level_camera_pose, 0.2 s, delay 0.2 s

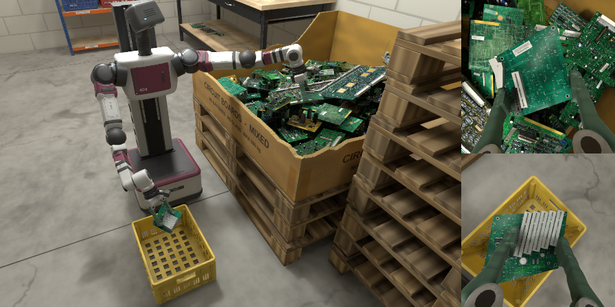R -291 1070 978, 41 87 -27, -55 0 -84, 61. L 372 683 1420, 37 92 -13, -29 -2 -96, 95. Camera 1418, 0 59 81, 100 0 0
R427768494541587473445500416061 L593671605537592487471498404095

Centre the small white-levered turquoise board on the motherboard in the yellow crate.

R427768494541587473445500416051 L582668580532591475434502425083
